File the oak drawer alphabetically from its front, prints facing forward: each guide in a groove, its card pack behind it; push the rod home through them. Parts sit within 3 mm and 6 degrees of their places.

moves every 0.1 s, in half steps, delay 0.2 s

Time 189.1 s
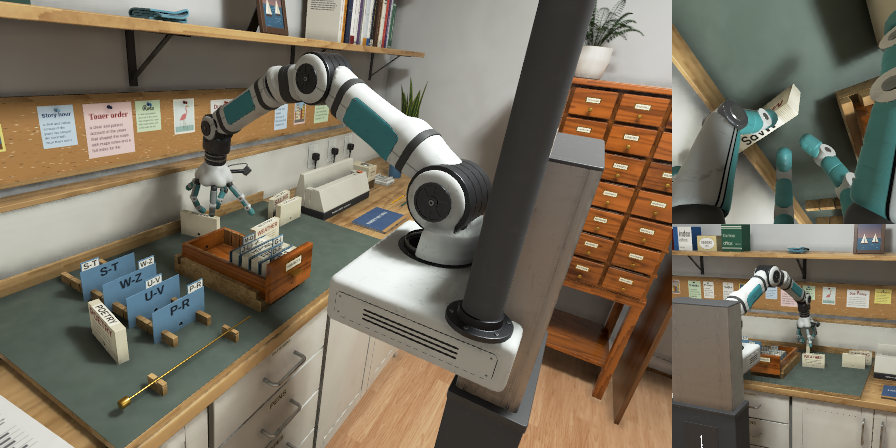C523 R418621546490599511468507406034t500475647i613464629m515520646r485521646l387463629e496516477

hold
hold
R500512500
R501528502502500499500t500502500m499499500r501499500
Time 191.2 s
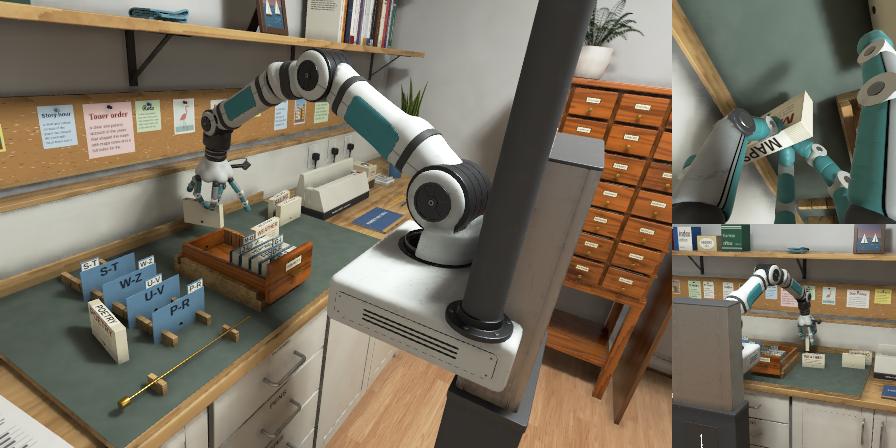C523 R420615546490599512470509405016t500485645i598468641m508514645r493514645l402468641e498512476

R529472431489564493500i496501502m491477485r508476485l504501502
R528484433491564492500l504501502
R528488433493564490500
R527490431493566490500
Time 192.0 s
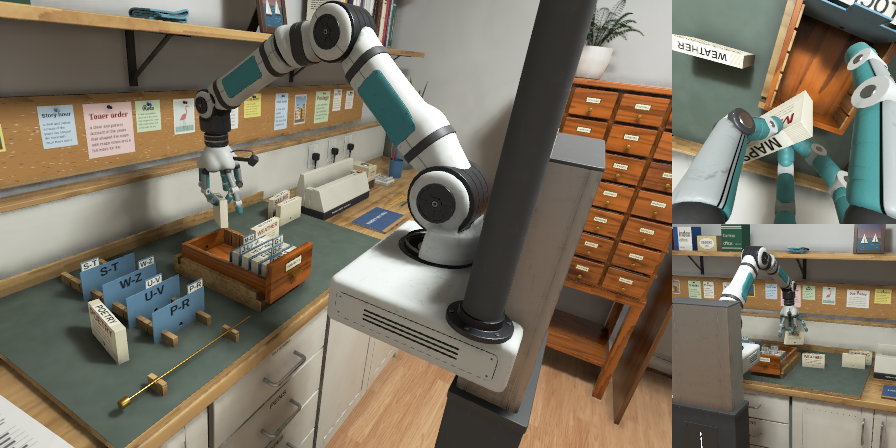C523 R434603517507600502407508465015t500485645i590471645m508514645r492514645l411471645e504494462

R528490433502566487500m493477485r506476484
R527492436504562484500
R525498438504558484500
R519506452505546488500
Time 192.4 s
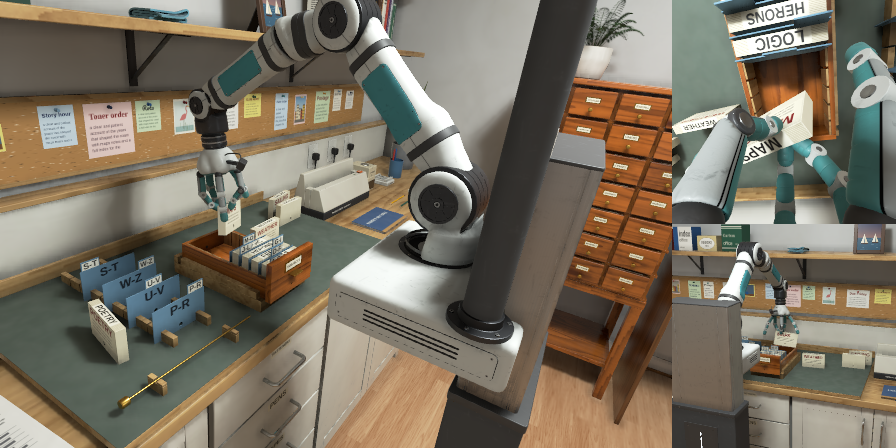C523 R439601502517599497402517514015t500485645i590471645m508514645r492514645l411471645e505490456

R516512470504530493500m494477485
R508508485501516496500
Rm495477486r505476485
R502498501
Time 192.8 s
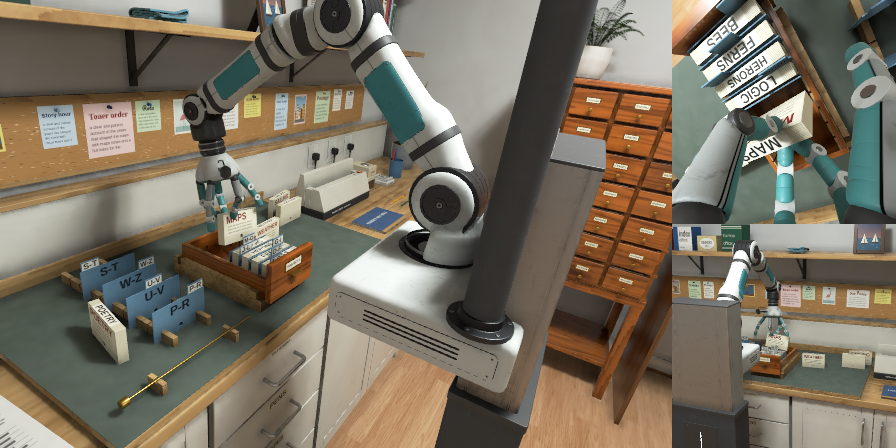C523 R444602491524597494415524547015t500484645i590471645m508514645r492514645l411471645e505488453

hold
hold
Rm495477486r504475485
R506502500501498498500
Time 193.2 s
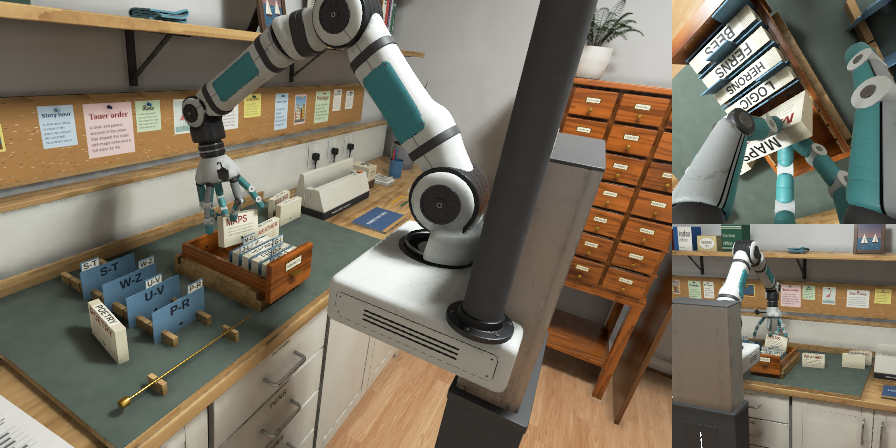C523 R444603490524597493416525549015t500484645i590471645m508514645r492514645l411471645e505489453

R511508497502498493500
R513512494502500493500
R508514498t500528479m496477486r503475485
R504512501
R502512501
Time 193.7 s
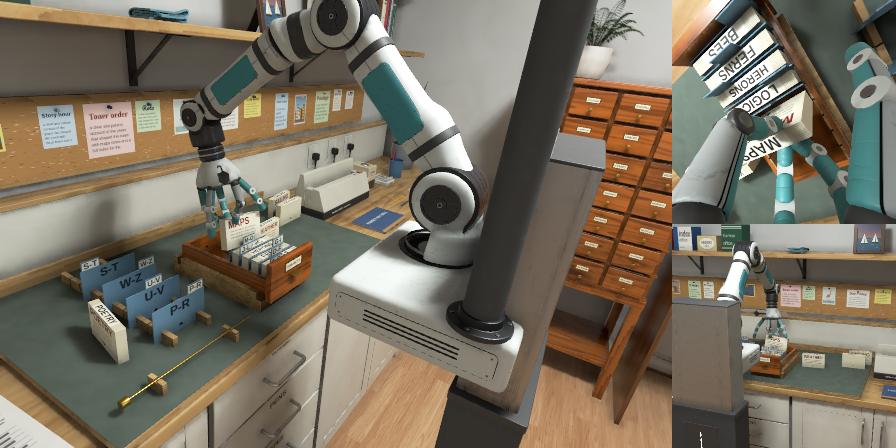C523 R445605490528596494417527548015t500484646i590471645m508514645r492514645l411471645e504489453

R503512503m497477487r502475486
R506512507
R506512507501500498500
R505514503
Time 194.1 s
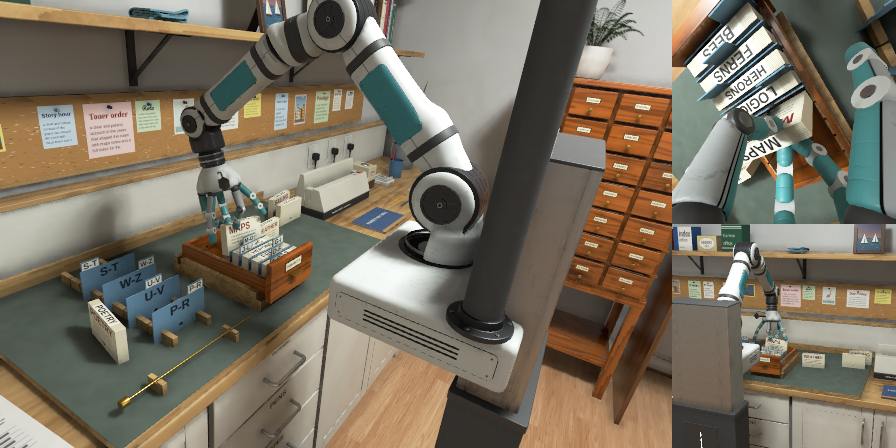C523 R446608490528596494417528549016t500484646i590471645m508514645r492513645l411471645e503491454

R499524496505500496500
R497536490511500495500
R497542490511500495500m498477487r501475486
R498536494507500496500
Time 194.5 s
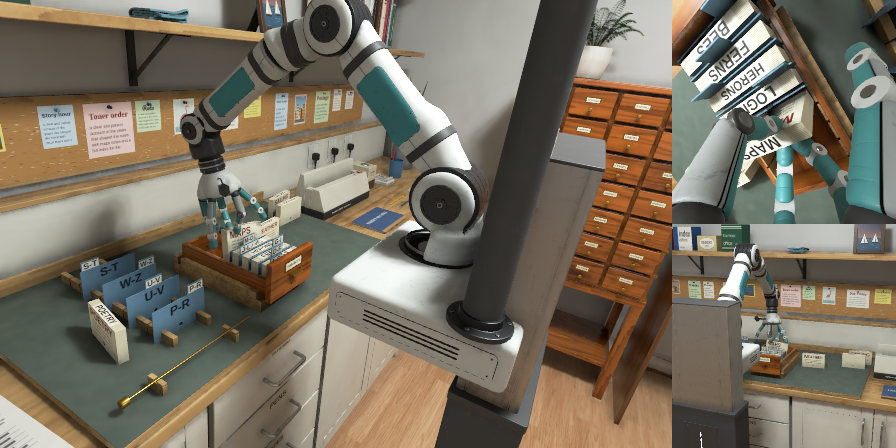C523 R446612490530595495418528549016t500484646i590471645m508513645r492513645l411471645e501493454

R501524498
R502510499
hold
hold
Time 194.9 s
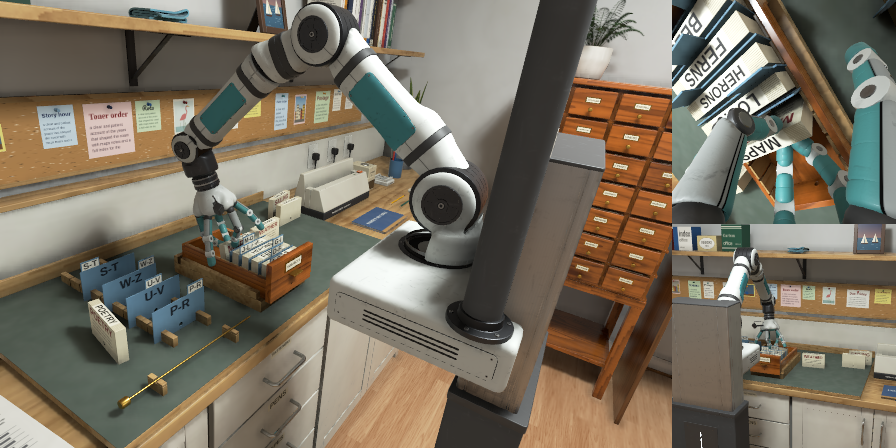C523 R445620489533594501419528551016t500484646i590471645m508513645r492513645l411471645e496497454

Rt500522485m496483491r504482490
R502498501t500508495m499494497r501494497
Rt500499500m501500500r499500500
Rm501501500r499500500
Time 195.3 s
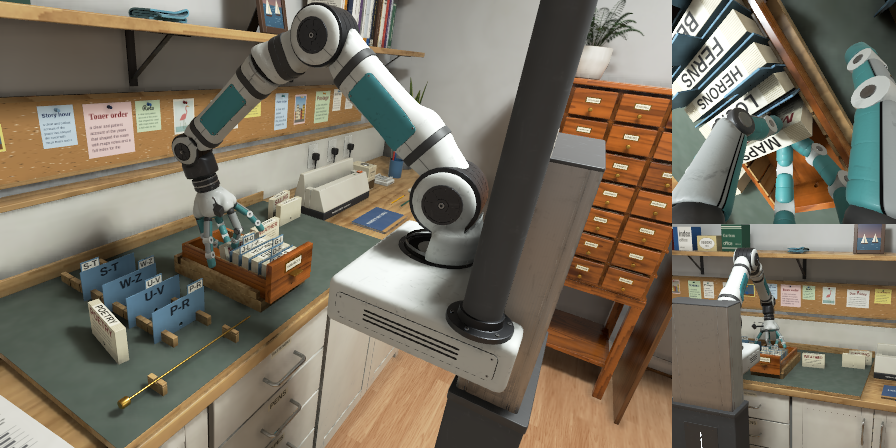C523 R445621489533594501418528551016t500484646i590471645m508514645r492513645l411471645e496497454

R502498499r499501500
Rt500500499m501501500r499501500
Rt500498499m502502500r498502500
Rt500497499m503503500r497502500
Rm502502500
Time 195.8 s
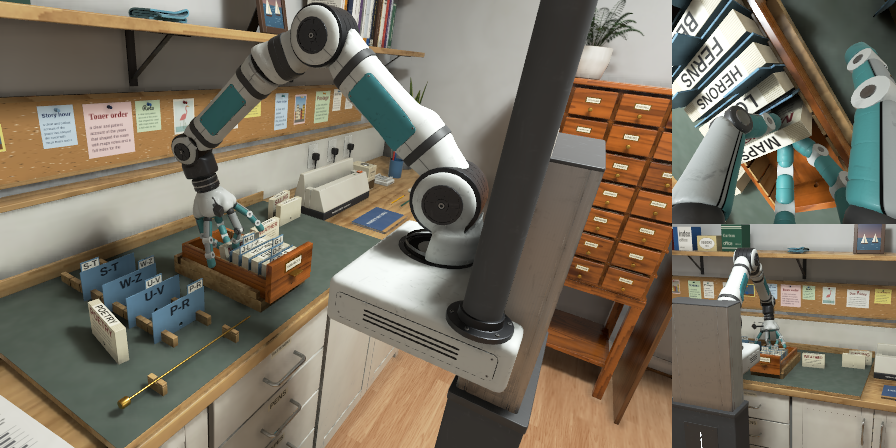C523 R445621489533594501418528551021t500481646i590471645m509516645r491515646l411471645e496497454

Rt500498500i509497495r498502500l491497495
Rt500499501i513496492m502501501r498502501l487496492
R502500501t500499501i513496492l487496492
Ri510497493l489496492
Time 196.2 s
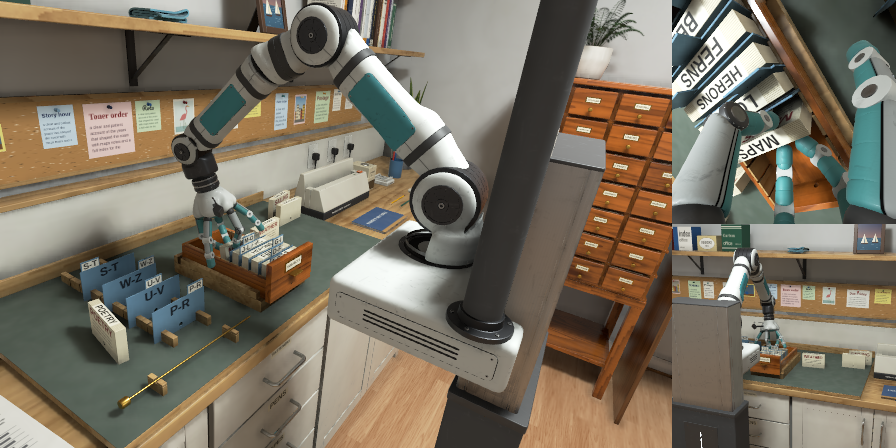C523 R445621489533594501418528551027t500478645i594469643m511518645r488518646l407470643e496497454

Ri507498496l492498495
R502494501i505499497
R502486501
R502476501
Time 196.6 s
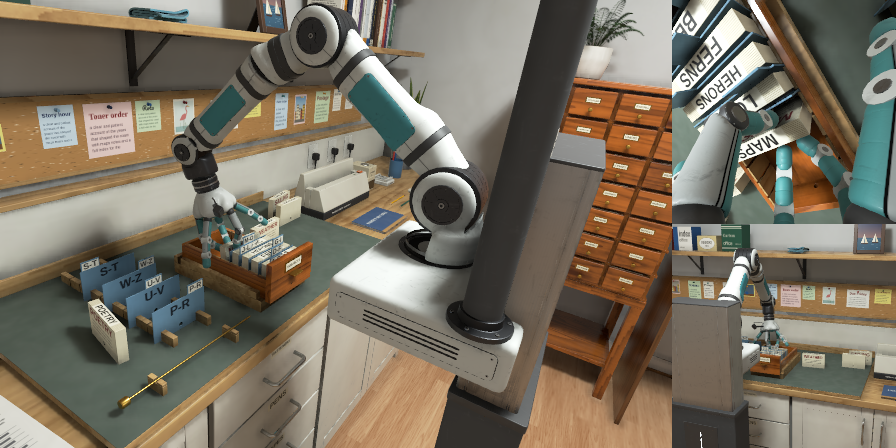C523 R445621489533594501419528551029t500477646i607465634m513518646r487519647l393465634e496497454

R504470499l500499499
R503470495501500502500i502499498l498499498
R497474470500500508500l496498497
R492482440501502516500t500501500i507497494m500499500r501498500l494498494
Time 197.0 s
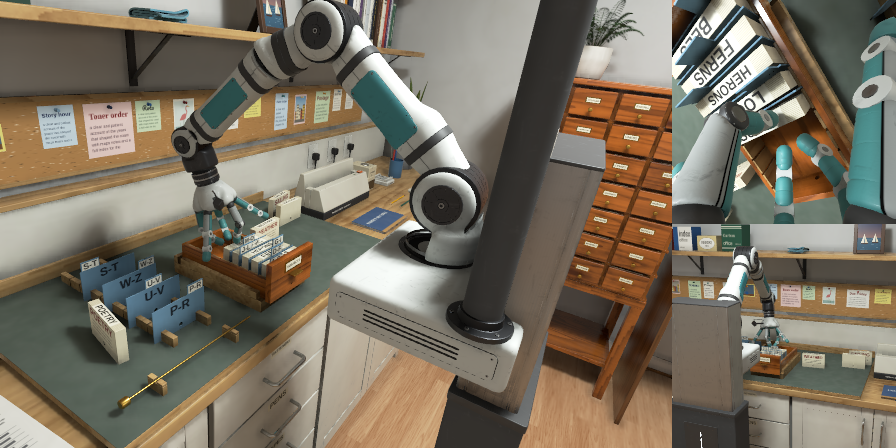C523 R445616489533594501418528551029t500477646i606466635m513518646r487519647l393465634e497495453

R487488416503502524500t500504500m498497500r503496500
R485494402504500528500t500504500
R485496396502500529500t500504500m498497500r503496500
R486498398502500529500t500504500m498497500r502496500
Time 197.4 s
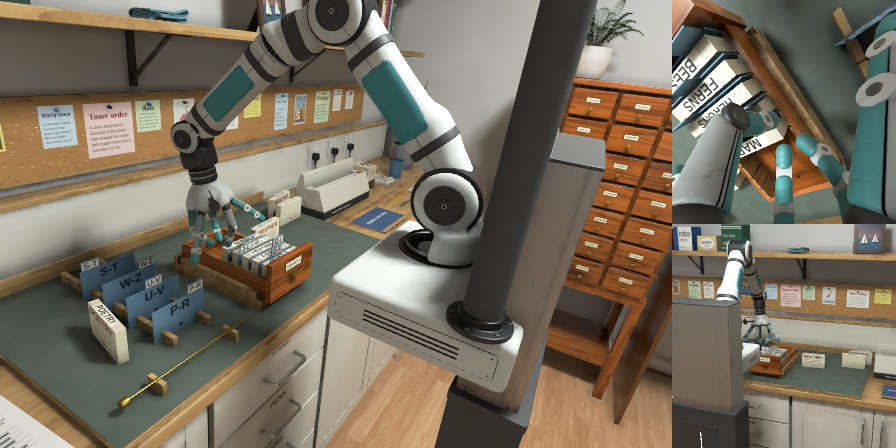C523 R442613474519598503416515552025t500479646i610464632m512517646r488516647l388464630e503488446

R486502404502500529500t500504500m498497500
R486506412502500527500t500503499m499498499r502497498l500500501
R491512436499498519500t500509495i499500501m495493496r506492495l502501502
R495516462499498511500t500501500i502500498m499499500r501500500l500500501
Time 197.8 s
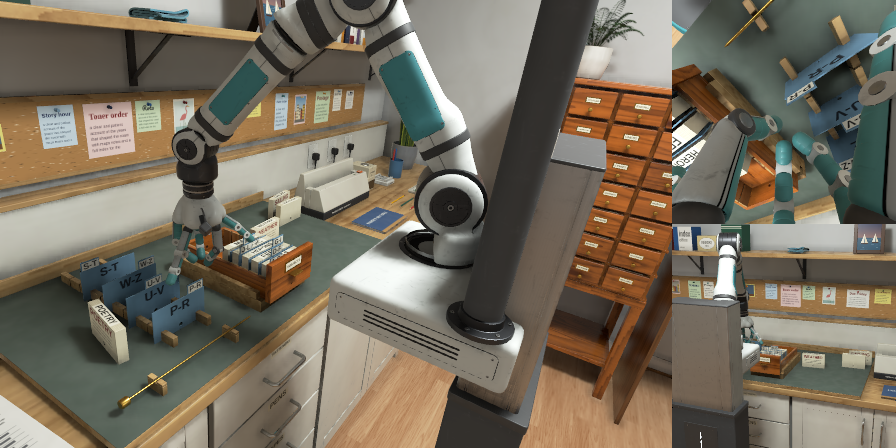C523 R438613452498600505415496552016t500484646i611464631m510514646r491512647l388463629e510480435

R499512484t500503499i501500499m498498499r502498499l501501501
R503504497499500502500t500506497i498501502m497496497r503496497l505502504
Rt500497502i503499497m501501502r498503502l499500499
R502496501t500495503m501502502
